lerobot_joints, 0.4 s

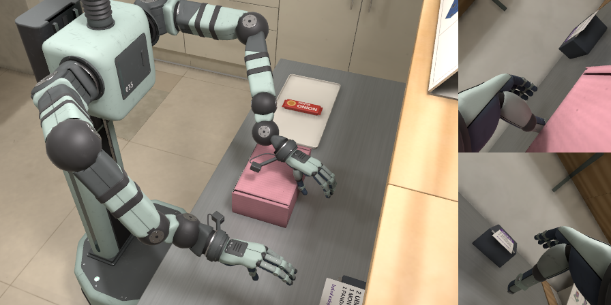R joints 121 42 4 99 -36 40 -58, 635 -342 955, 65 1 -76, 76 0 65, 81, tips 13 -11 103, 18 89 104, 3 90 105, -11 90 102. L joints 94 8 57 80 14 45 -47, 653 -41 901, 48 -14 -87, -84 22 -50, 61, tips 12 -3 104, 18 -76 105, 3 -77 105, -11 -77 102. Torso joints 732. Base. Camera 752 -837 1779, -28 67 -69, 92 38 -1
{"right_j1.pos": 120.7, "right_j2.pos": 41.7, "right_j3.pos": 3.5, "right_j4.pos": 98.5, "right_j5.pos": -35.7, "right_j6.pos": 39.9, "right_j7.pos": -58.3, "right_grip.pos": 100, "right_thumb_x.pos": 12.7, "right_thumb_y.pos": -10.9, "right_thumb_z.pos": 103.1, "right_index_x.pos": 18.0, "right_index_y.pos": 89.1, "right_index_z.pos": 104.2, "right_middle_x.pos": 3.4, "right_middle_y.pos": 89.6, "right_middle_z.pos": 105.1, "right_ring_x.pos": -10.6, "right_ring_y.pos": 89.8, "right_ring_z.pos": 102.4, "left_j1.pos": 93.9, "left_j2.pos": 8.3, "left_j3.pos": 56.9, "left_j4.pos": 80.2, "left_j5.pos": 14.4, "left_j6.pos": 45.2, "left_j7.pos": -47.5, "left_grip.pos": 76, "left_thumb_x.pos": 12.4, "left_thumb_y.pos": -2.5, "left_thumb_z.pos": 104.5, "left_index_x.pos": 17.7, "left_index_y.pos": -76.4, "left_index_z.pos": 105.2, "left_middle_x.pos": 3.0, "left_middle_y.pos": -76.6, "left_middle_z.pos": 105.2, "left_ring_x.pos": -10.6, "left_ring_y.pos": -76.7, "left_ring_z.pos": 102.0, "t1.pos": 731.7, "forward.pos": 0.0, "left.pos": 0.0, "turn_left.pos": 0.0}

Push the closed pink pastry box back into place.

{"right_j1.pos": 121.4, "right_j2.pos": 41.8, "right_j3.pos": 3.4, "right_j4.pos": 98.8, "right_j5.pos": -35.2, "right_j6.pos": 39.7, "right_j7.pos": -58.1, "right_grip.pos": 100, "right_thumb_x.pos": 12.5, "right_thumb_y.pos": -10.9, "right_thumb_z.pos": 103.3, "right_index_x.pos": 17.9, "right_index_y.pos": 88.3, "right_index_z.pos": 103.9, "right_middle_x.pos": 3.4, "right_middle_y.pos": 89.2, "right_middle_z.pos": 105.1, "right_ring_x.pos": -10.6, "right_ring_y.pos": 89.7, "right_ring_z.pos": 102.5, "left_j1.pos": 95.4, "left_j2.pos": 11.0, "left_j3.pos": 57.1, "left_j4.pos": 90.6, "left_j5.pos": 14.9, "left_j6.pos": 51.3, "left_j7.pos": -46.9, "left_grip.pos": 79, "left_thumb_x.pos": 12.5, "left_thumb_y.pos": -0.7, "left_thumb_z.pos": 104.5, "left_index_x.pos": 17.7, "left_index_y.pos": -76.5, "left_index_z.pos": 105.2, "left_middle_x.pos": 3.1, "left_middle_y.pos": -76.8, "left_middle_z.pos": 105.2, "left_ring_x.pos": -10.6, "left_ring_y.pos": -76.8, "left_ring_z.pos": 102.0, "t1.pos": 728.5, "forward.pos": 0.0, "left.pos": 0.0, "turn_left.pos": 0.0}
